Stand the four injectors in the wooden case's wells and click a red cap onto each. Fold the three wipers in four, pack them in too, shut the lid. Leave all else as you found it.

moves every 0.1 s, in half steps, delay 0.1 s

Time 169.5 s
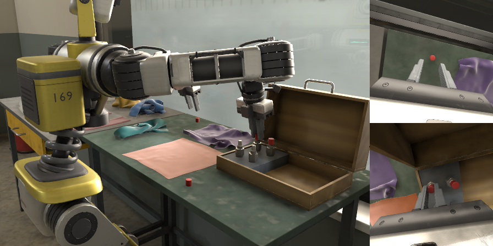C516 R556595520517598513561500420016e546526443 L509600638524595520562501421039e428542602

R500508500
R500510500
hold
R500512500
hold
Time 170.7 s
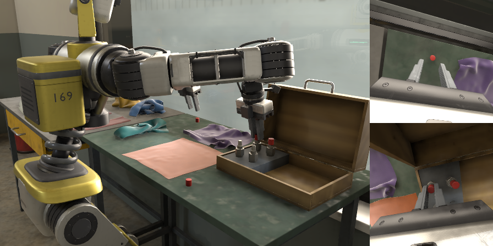C516 R556595520516598513561500421016e546526443 L509600638524595520562501421039e428542602

hold
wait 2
R500500500
R500504500
hold
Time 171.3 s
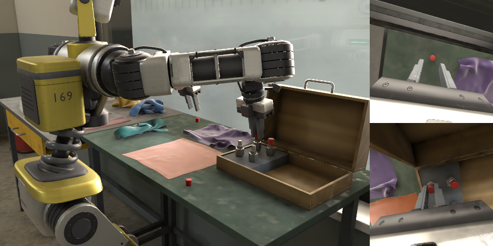C516 R556595520516598513561500421016e546526443 L509600638524595520562501421039e428542602

hold
hold
R500500500500500500516
hold
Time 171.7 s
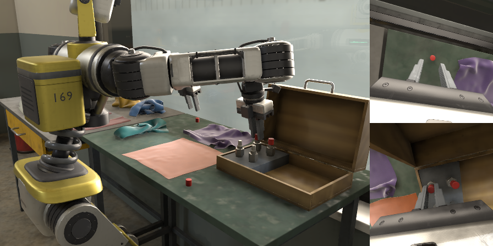C516 R556595520516598513561500421032e546526443 L509600638524595520562501421039e428542602

R500500500
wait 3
R499484499
R497468497
R496452496
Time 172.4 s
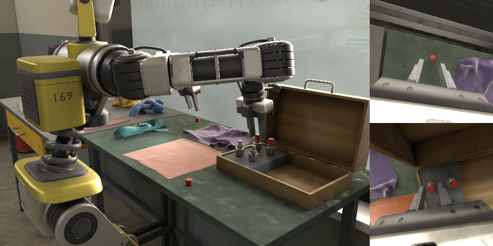C516 R556593520516598513561500421032e546524442 L509600638524595520562501421039e428542602

R491448492500502500500
R485460489500514500500
R478478485500526500500
R475492483500530500500
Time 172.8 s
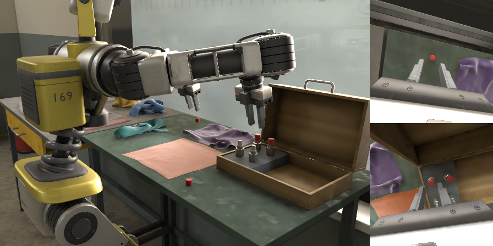C516 R554583518517598512555500417032e545521440 L509600638524595520562501421039e428542602

R474498481500532500500
R472502480500532500500
R472502480500532500500
R472502480500532500500
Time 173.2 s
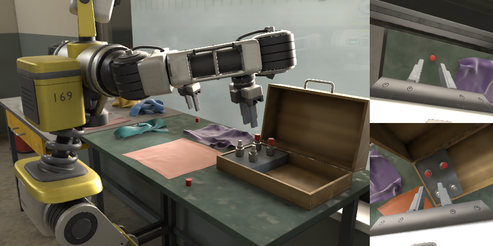C516 R548583514520598508534500406032e545520439 L509600638524595520562501421039e428542602

R472502480499532501500
R472502480499532501500e499490501
R471500481500532500500
R471500481500532500500
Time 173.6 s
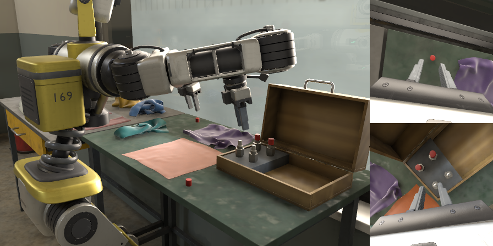C516 R542583510521598502510500401032e544519439 L509600638524595520562501421039e428542602

R471502481500532500500
R472502480500532500500
R472500480500530500500
R472500480499530501500
